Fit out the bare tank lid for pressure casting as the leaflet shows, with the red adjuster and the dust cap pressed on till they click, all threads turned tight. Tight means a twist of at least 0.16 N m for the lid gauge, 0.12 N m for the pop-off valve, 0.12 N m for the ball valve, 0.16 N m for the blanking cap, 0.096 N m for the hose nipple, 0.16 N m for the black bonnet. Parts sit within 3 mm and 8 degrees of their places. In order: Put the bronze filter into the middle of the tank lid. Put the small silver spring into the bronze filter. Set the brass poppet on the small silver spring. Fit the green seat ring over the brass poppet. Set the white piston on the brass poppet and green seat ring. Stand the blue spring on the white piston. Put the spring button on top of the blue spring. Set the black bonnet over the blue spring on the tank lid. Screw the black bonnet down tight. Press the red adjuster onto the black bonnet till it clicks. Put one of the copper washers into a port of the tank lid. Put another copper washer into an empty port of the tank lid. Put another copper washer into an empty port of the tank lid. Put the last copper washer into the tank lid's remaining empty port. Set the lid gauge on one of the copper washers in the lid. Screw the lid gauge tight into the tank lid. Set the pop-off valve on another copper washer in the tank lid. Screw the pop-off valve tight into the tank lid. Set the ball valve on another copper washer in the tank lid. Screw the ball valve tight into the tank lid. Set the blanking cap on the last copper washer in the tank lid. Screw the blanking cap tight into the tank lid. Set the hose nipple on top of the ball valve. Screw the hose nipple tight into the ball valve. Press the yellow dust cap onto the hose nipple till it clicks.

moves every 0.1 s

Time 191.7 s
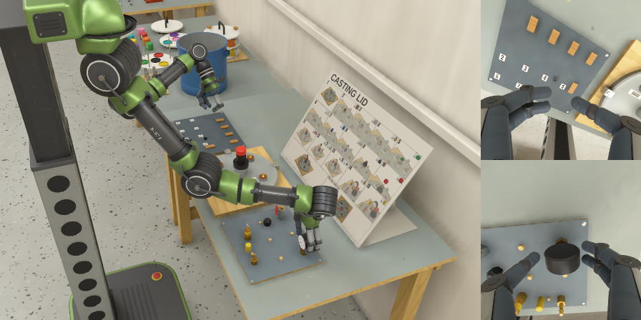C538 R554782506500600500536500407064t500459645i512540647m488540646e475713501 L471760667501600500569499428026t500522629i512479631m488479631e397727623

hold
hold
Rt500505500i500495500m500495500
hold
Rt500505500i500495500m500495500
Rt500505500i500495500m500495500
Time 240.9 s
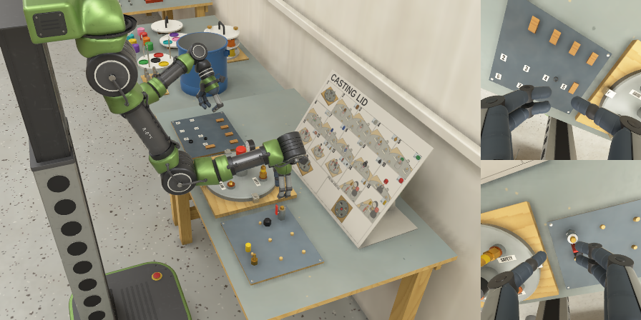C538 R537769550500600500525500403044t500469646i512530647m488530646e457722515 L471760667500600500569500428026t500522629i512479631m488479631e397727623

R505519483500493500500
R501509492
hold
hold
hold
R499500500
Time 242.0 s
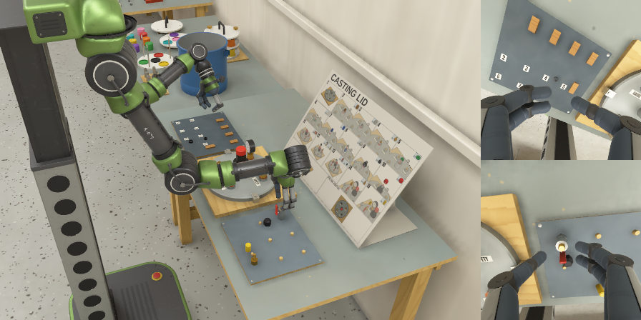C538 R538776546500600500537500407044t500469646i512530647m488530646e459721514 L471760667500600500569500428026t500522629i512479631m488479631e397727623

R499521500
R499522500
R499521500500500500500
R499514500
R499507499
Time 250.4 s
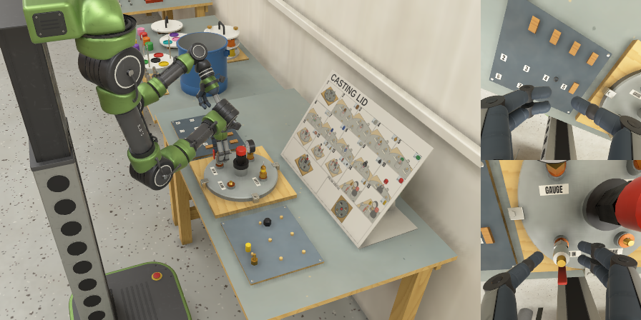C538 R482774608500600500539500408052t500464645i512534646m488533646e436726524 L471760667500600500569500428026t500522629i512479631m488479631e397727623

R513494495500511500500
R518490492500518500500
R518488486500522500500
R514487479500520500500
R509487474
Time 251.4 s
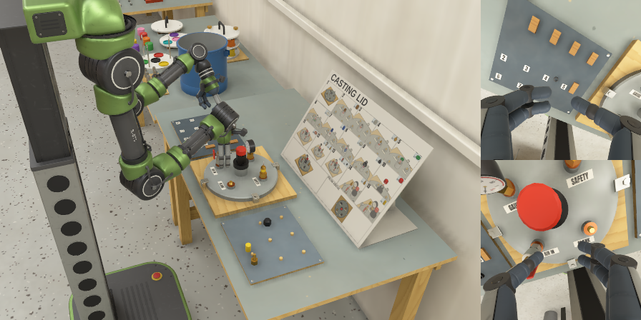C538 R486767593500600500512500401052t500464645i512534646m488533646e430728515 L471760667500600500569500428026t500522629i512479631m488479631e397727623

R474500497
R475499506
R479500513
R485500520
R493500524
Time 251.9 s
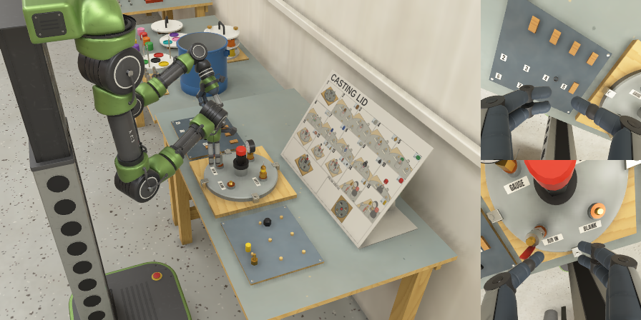C538 R477768597500600500512500401051t500466645i512534646m488533646e427728512 L471760667500600500569500428026t500522629i512479631m488479631e397727623

R502500525
R510499523
R517499517
R522499510
R524500501
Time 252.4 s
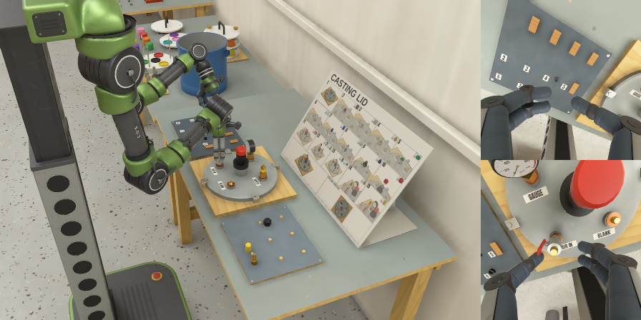C538 R483768605499600500512500401052t500465645i512534646m488533646e433727520 L471760667500600500569500428026t500522629i512479631m488479631e397727623

R524500492
R520500484
R514499478
R506499475
R497499473
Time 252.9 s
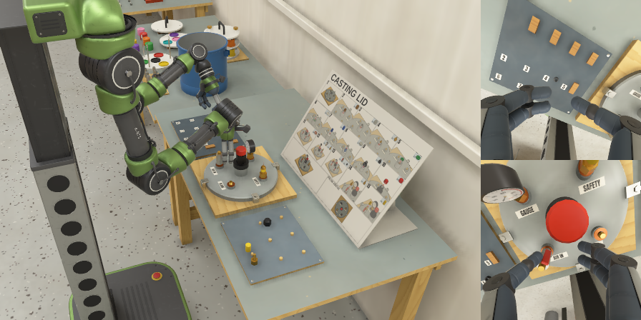C538 R490768599500600500512500401053t500463645i512534646m488533646e434727519 L471760667500600500569500428026t500522629i512479631m488479631e397727623

R489500476
R481500480t500502500
R476500488
R474500497
R475500506t500502500
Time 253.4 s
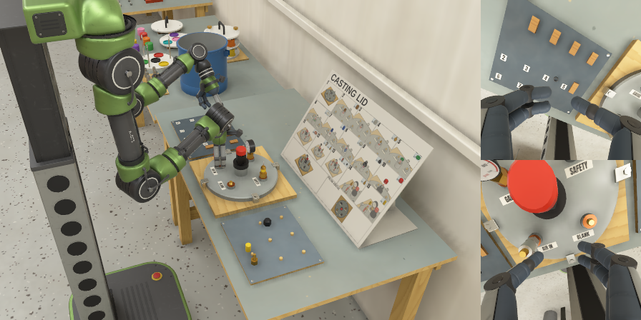C538 R482768593500600500512500401052t500465645i512534646m488533646e428728512 L471760667500600500569500428026t500522629i512479631m488479631e397727623

R478500513
R485499520
R493499524
R502500525t500498501
R510500523
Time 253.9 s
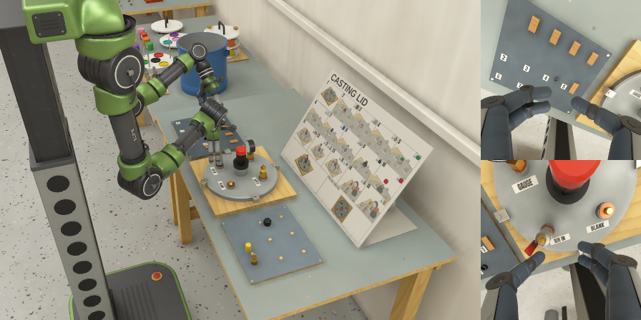C538 R478768601500600500512500401050t500467646i512534646m488533646e429728515 L471760667500600500569500428026t500522629i512479631m488479631e397727623

R517500518
R522499510t500498500
R524499501
R524499492
R520500484
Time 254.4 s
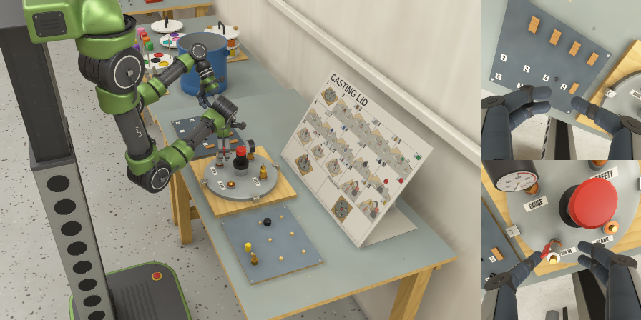C538 R487768604499600500512500401053t500464646i512534646m488533646e435727521 L471760667500600500569500428026t500522629i512479631m488479631e397727623

R514500478
R506500475
R497500473
R493499478t500502499
R494499486
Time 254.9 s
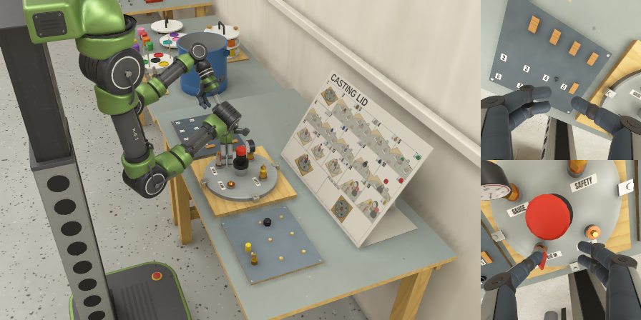C538 R489768595500600500512500401053t500464646i512534646m488533646e432728516 L471760667500600500569500428026t500522629i512479631m488479631e397727623

Rt500502499
hold
R499500499t500502500
hold
hold
Rt500500501
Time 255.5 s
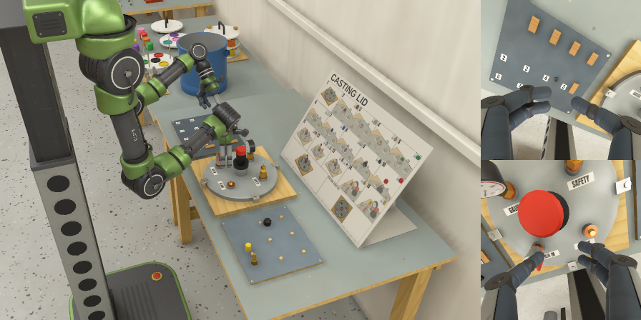C538 R488768594500600500512500401051t500466645i512534646m488533646e431728515 L471760667500600500569500428026t500522629i512479631m488479631e397727623

R495499497t500499500
R487499494t500499500
R479500494
R474500498t500499500
R475500505
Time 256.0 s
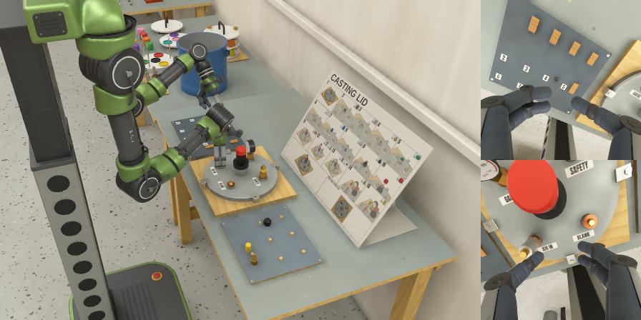C538 R482768593500600500512500401052t500465645i512534646m488533646e428728512 L471760667500600500569500428026t500522629i512479631m488479631e397727623

R478500513
R485500520
R492500524
R502500525
R510499523
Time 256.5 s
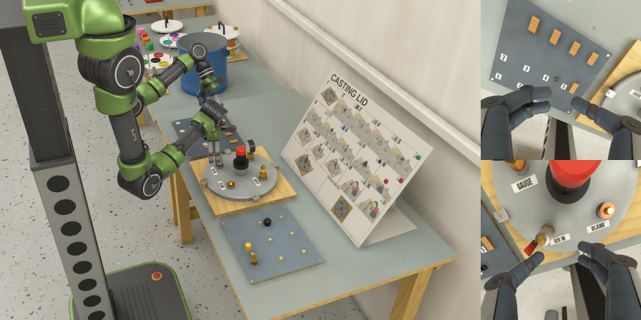C538 R478768601500600500512500401051t500466645i512534646m488533646e429728515 L471760667500600500569500428026t500522629i512479631m488479631e397727623

R517499518
R522499510t500498500
R524499501
R524499492
R520500484
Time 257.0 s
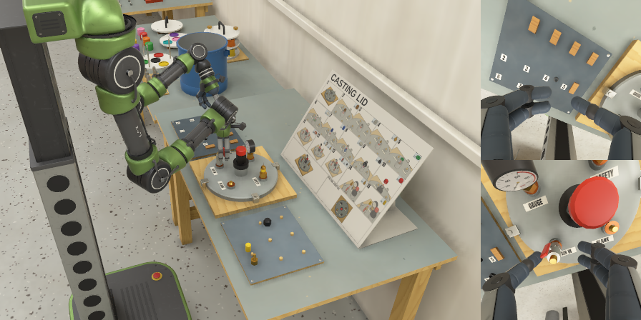C538 R487768604499600500512500401054t500463645i512534646m488533646e434727521 L471760667500600500569500428026t500522629i512479631m488479631e397727623

R515500478
R506500475t500501500
R498500473t500502500
R489500476t500503500
R481499481
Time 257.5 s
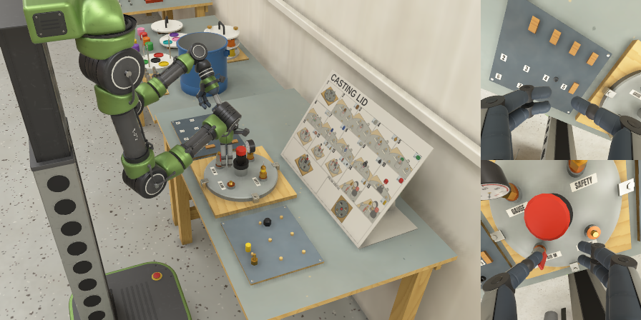C538 R488768595500600500512500401053t500463645i512534646m488533646e432728516 L471760667500600500569500428026t500522629i512479631m488479631e397727623

R476499488t500503500
R473500496t500503500
R475500505
R478500513
R485499520
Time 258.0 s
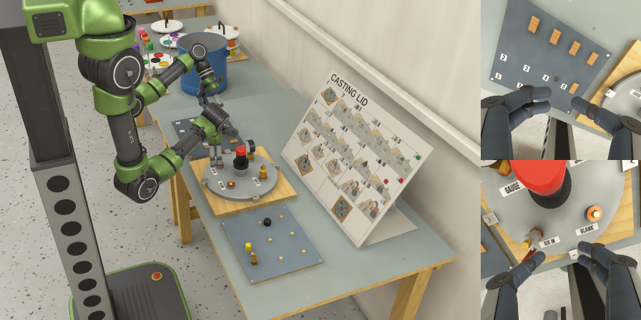C538 R478768595500600500512500401049t500468645i512534646m488533646e427728511 L471760667500600500569500428026t500522629i512479631m488479631e397727623

R492500524t500498500
R501500525
R510500523t500497500
R517499518
R522499510t500497500
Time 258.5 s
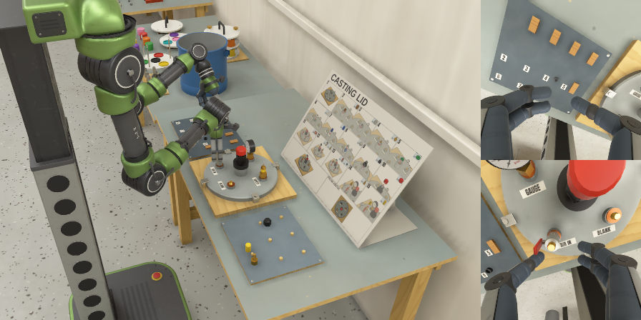C538 R481769605500600500512500401051t500466645i512534646m488533646e431728518 L471760667500600500569500428026t500522629i512479631m488479631e397727623

R524499501
R524500493
R520500485
R515500479
R506499475
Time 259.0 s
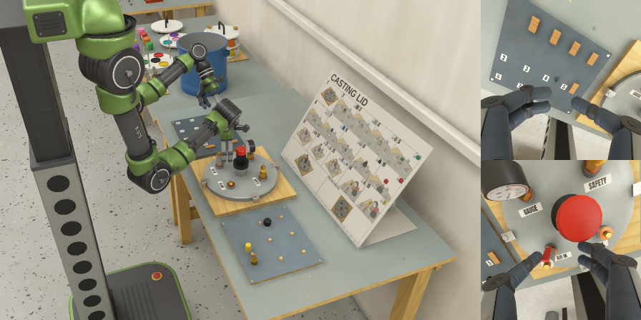C538 R489769601500600500512500401054t500463645i512534646m488533646e435727520 L471760667500600500569500428026t500522629i512479631m488479631e397727623

R498499473
R489500475t500502500
R482500480t500503500
R478500487
R478499495t500503500
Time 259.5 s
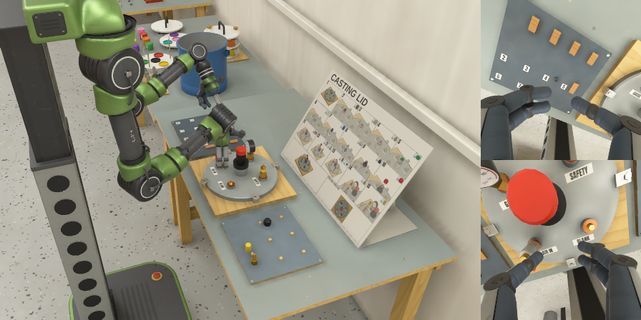C538 R484769593500600500512500401052t500465645i512534646m488533646e429728513 L471760667500600500569500428026t500522629i512479631m488479631e397727623

R482499502
R486500506
R490500507
Rt500497501
R494500503500499500500t500495501
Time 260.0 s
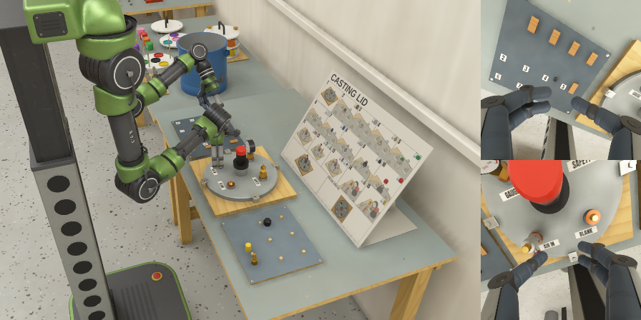C538 R481768594500600500511500401045t500471645i512534646m488533646e427728512 L471760667500600500569500428026t500522629i512479631m488479631e397727623

Rt500493501
Rt500491501
Rt500490501
Rt500489501
Rt500488501
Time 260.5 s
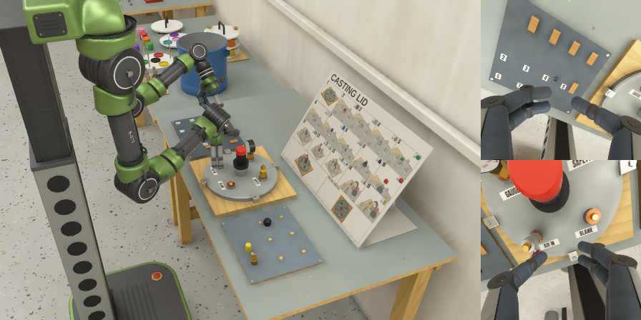C538 R480768594500600500511500401047t500470645i512534646m488533646e427728511 L471760666500600500569500428026t500522629i512479631m488479631e397727623

Rt500487501
Rt500486501
Rt500486501
R498500502t500486501
R501499500t500486501
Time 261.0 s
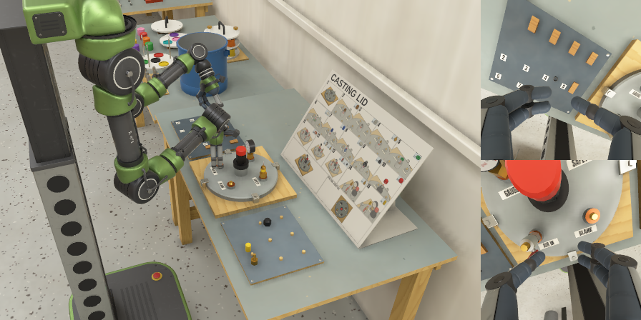C538 R480769593500600500511500401050t500467645i512534646m488533646e427728511 L471760666500600500569500428026t500522629i512479631m488479631e397727623

R504497498t500486501
R505487498
R505476498t500497500i500497500m500497500
R512472488500501500500t500510499i500495500m500496500
R522476473500502500500t500511499m500496500
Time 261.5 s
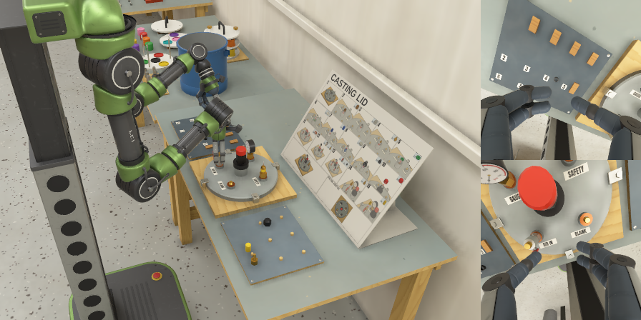C538 R483762591500600500512500401050t500464646i512531646m488531646e428728512 L471760667500600500569500428026t500522629i512479631m488479631e397727623

R532489457500503500500t500512499i500495500m500496500
R538501449500504500500t500505500i500496500m500496500
R540511445500504500500t500501500i500499500m500499500
R541516445499504500500t500507498i500494499m500494499
R541519446499504499500t500503500i500498500m500498500
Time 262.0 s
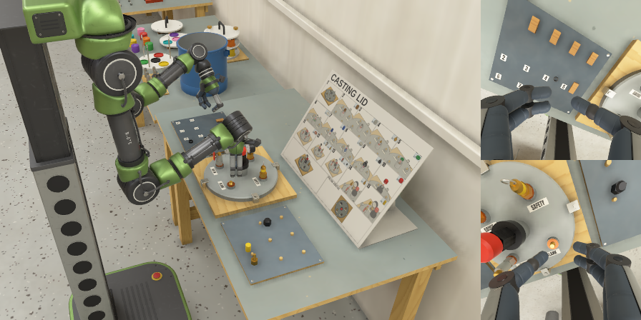C538 R500764570499600500506500400035t500474645i512525646m488526646e428728511 L471760667500600500569500428026t500522629i512479631m488479631e397727623

R541521446499504499500t500510498i500493499m500493499
R540524447500504499500t500498501i500501501m500501501
R540526447500504499500
R539529448
R538531450499503500500i500502500
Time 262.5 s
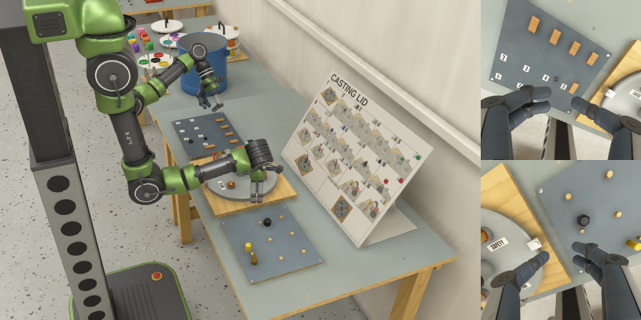C538 R518775549500600501501501400035t500474645i512525647m488525647e433728510 L471760667500600500569500428026t500522629i512479631m488479631e397727623

R531532458499503500500
R524530468499503500500
R513522480
hold
R501503497500501499500
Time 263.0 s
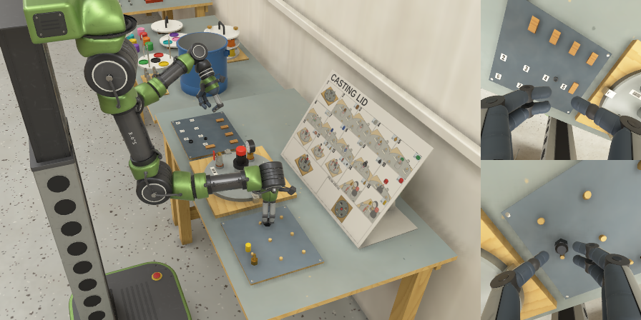C538 R526784538499600500498500400036t500473645i512526647m488526647e440727510 L471760667500600500569500428026t500522629i512479631m488479631e397727623

hold
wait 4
R499500500
hold
hold
R499508500
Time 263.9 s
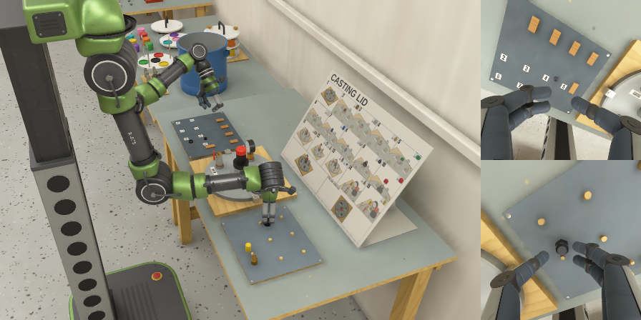C538 R526785538500600500497500400036t500473645i512526647m488526647e440727510 L471760667500600500569500428026t500522629i512479631m488479631e397727623

R499515500
R499519500
R499517500
R499511499
hold
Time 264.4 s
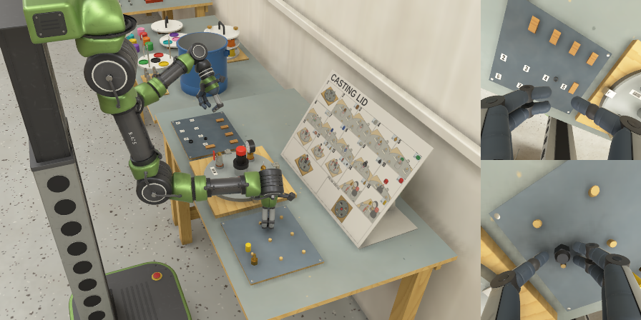C538 R526791538500600500497500400036t500473645i512526647m488526647e440727510 L471760667500600500569500428026t500522629i512479631m488479631e397727623

R499501499
hold
R499500500t500504500i500496500m500496500
Rt500505500i500495500m500495500
Ri500495500m500495500
Rt500505500i500495500m500495500
